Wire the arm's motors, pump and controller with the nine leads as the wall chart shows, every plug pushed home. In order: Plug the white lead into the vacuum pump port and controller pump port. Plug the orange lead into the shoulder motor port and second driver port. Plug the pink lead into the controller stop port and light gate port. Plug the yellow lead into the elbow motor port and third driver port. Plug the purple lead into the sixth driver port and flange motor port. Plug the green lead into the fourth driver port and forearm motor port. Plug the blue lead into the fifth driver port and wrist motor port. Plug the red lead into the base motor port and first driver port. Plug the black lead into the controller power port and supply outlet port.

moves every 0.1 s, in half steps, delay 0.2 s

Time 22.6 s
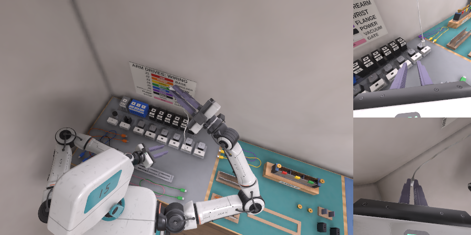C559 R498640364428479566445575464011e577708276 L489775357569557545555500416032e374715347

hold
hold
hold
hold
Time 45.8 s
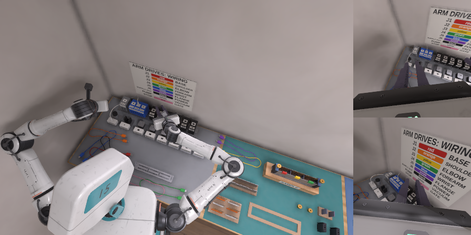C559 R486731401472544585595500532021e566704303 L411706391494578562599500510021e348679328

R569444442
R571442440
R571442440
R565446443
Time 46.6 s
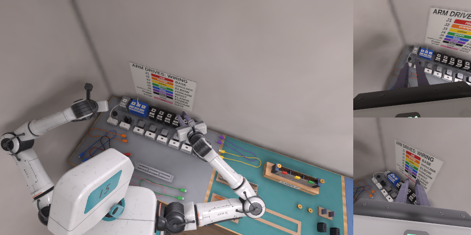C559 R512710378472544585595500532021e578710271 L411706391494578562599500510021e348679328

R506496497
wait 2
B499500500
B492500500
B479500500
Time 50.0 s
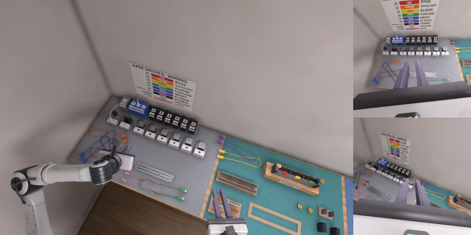C559 R546708290500544590600500500021e576711170 L453706335514578561598500479021e375679298

B560500500
B562500500
B561500500
B557500499
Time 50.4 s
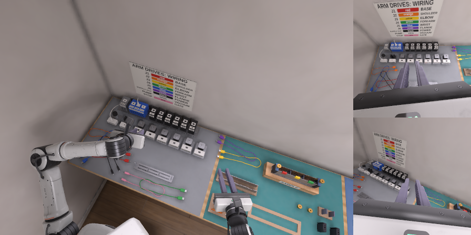C559 R557709317500544590600500500021e586711194 L464706362514578561598500479021e385679322

B551500499
B542500500
B532500500
B519500500
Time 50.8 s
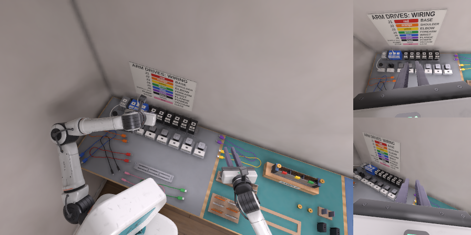C559 R566709336500544590600500500021e594711215 L473707382514578561598500478021e393679343

B507500500
hold
R498498496
hold
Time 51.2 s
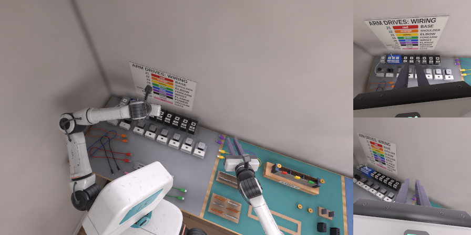C559 R568709343500544590600500500021e596711220 L475707389514578561598500478021e395679348

hold
hold
hold
L487516502497496494510
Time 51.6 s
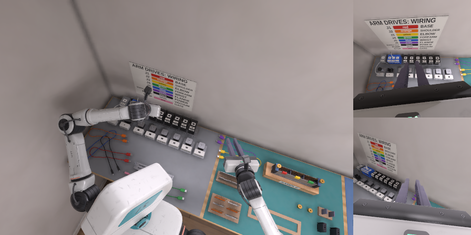C559 R568709342500544590600500500021e596711220 L475706388514578561598500478021e395679348

L472538506493492487500
L454564511485486481500
L441582513479478472500
L437592512474474467500
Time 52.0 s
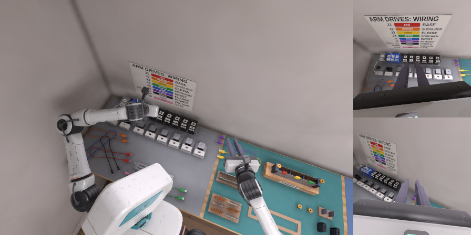C559 R568709342500544590600500500021e596711220 L471712389516579558598493483021e387685349

L435594510469470465500
L437592509467468466500
L439590509464466466500
L439588509462464467500e431550459
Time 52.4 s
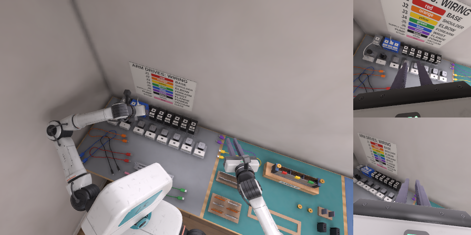C559 R568709342500544590600500500021e596711220 L455735392527586544593465512031e368701346

L439586509460464470500
L441584507457464473500
L441586507457464476500
L441586507457462479500
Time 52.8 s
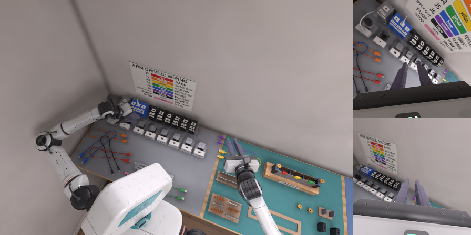C559 R568709342500544590600500500021e596711220 L442754394538589525574454548031e355712338

L441586507456462480500
L439586509454464481500
L437590509454466484500
L438592510456468488500
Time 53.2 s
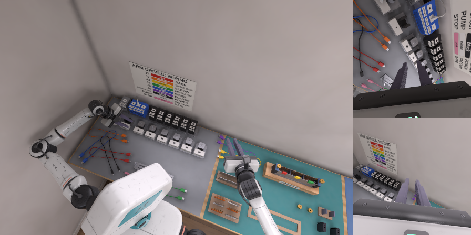C559 R568709342500544590600500500021e596711220 L431771395547588509553464577031e350718333

L444594507460472493500
L456592505466476495500
L469584504472480498500
L484562502482488499500
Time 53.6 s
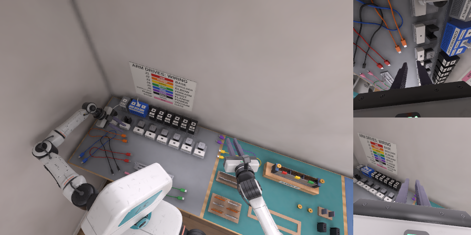C559 R568709342500544590600500500021e596711220 L417793398554584491528492596031e352724335

L494540500e512506511
L500518500
L500504500
hold
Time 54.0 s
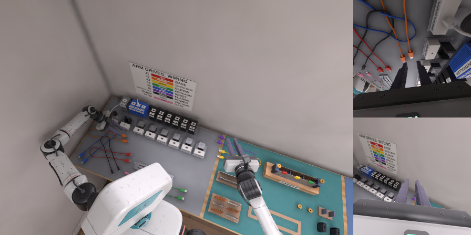C559 R568709342500544590600500500021e596711220 L415803398555582487523500597031e355726338

hold
L500510500500498503500
L500522500500498506500
L501532499502500507500
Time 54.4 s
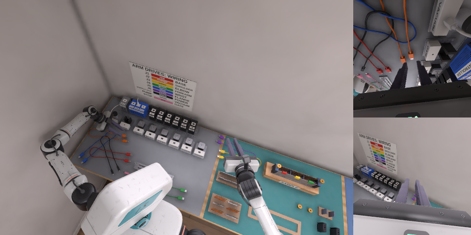C559 R568709342500544590600500500021e596711219 L415804398555583488522500597031e355726338

L500534500502500507500
L501532501
L500528500
L500522500
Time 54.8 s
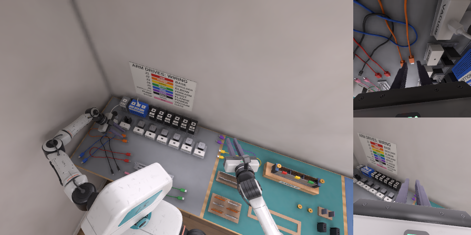C559 R568709342500544590600500500021e596711219 L415811398551585488522500597031e357728339

L500512500
L500506500
hold
hold
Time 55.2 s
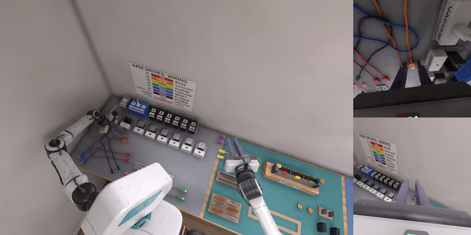C559 R568709342500544590600500500021e596711219 L415814398551585488522500598031e357729340

L500502500501500501469
hold
hold
hold
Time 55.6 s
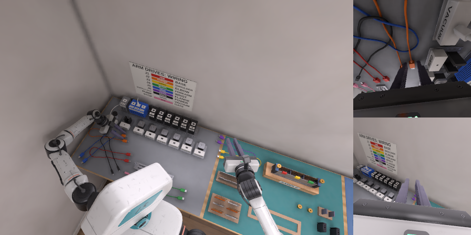C559 R568709342500544590600500500021e596711219 L415814398551585489522500598031e357729340

hold
hold
hold
hold
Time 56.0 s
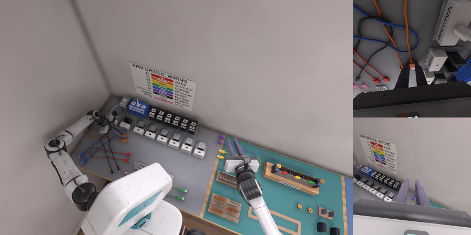C559 R568709342500544590600500500021e596711219 L415814398551585489522500598017e357729339

R493506504500500500517 L500480500
R485514507 L500452500
R473524511497502500500 L501418501501500499500
R466530515497504500500 L503392500503504494500
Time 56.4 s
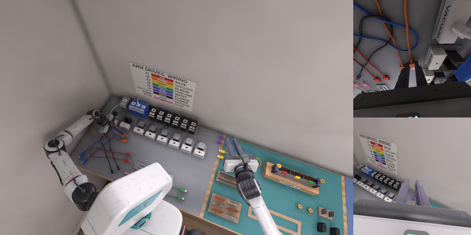C559 R566710343500544590600500500021e596710220 L415810398551586489522499598017e356727338

R462534517499506501500 L504380501507506490500
R462534517499506501500 L507380501511506486500
R462534517497504500500 L507378501514508483500
R462534517497504500500 L507378501515510481500
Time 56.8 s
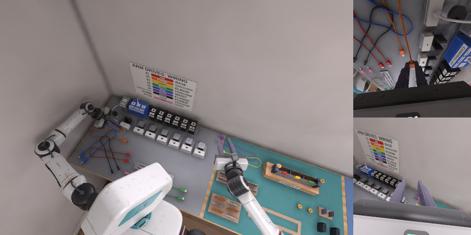C559 R558718347503546589600501496038e597707227 L416781398557582493525490596017e350721334

R462534517497506500500 L509378503516508480500
R462534517497506500500 L510378501518508481500
R462534517497506500500 L510378501521508481500
R464536515497506500500e493480554 L509378503522508480500
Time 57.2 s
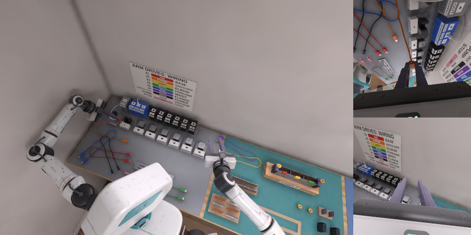C559 R549726351507548588600501492038e597704237 L418754398568573500529474592017e347718329

R464534515497506500500e489480555 L509376503522508480500e493484493
R462532517499506501500e486484561 L507376504525508480500e498482496
R462534517496506502500 L507376504525506480500
R462536517496506502500 L509376503525506480500
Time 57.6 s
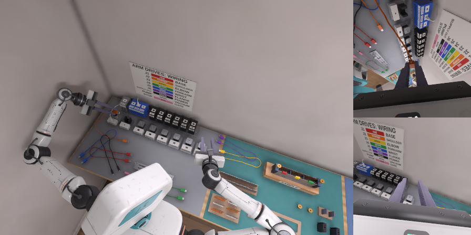C559 R541733355511549586599501487038e595700250 L419726399579561508528453584017e346715327

R462536517497508500500 L509376503528506479500
R464534515497508500500 L511376503529504481500
R462534517497506500500 L516376501529502481500
R462534517497506500500 L524376501529502481500
